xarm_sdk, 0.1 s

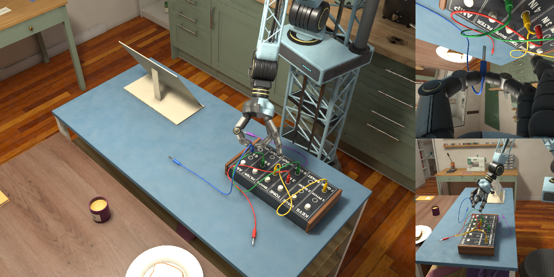R 613 365 206, 47 49 -74, -71 70 1, 5, tips 0 -18 159, 30 94 176, 0 10 161, -30 94 177. Base. Camera 1332 1197 1325, -38 -60 -70, -84 54 0
arm.set_servo_cartesian([612.6, 365.3, 206.5, 179.2, 42.4, -135.2])
arm.set_gripper_position(25)
arm.move_thumb(0.0, -17.9, 158.9)
arm.move_index(30.3, 94.2, 176.1)
arm.move_middle(0.0, 9.9, 161.5)
arm.move_ring(-30.3, 94.1, 176.7)
base.move(0.0, 0.0, 0.0)

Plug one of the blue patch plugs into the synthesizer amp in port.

arm.set_servo_cartesian([580.3, 321.7, 199.9, 178.7, 47.4, -130.0])
arm.set_gripper_position(0)
arm.move_thumb(0.0, -4.9, 150.9)
arm.move_index(30.3, 93.6, 176.4)
arm.move_middle(0.0, -10.1, 147.5)
arm.move_ring(-30.3, 94.0, 176.8)
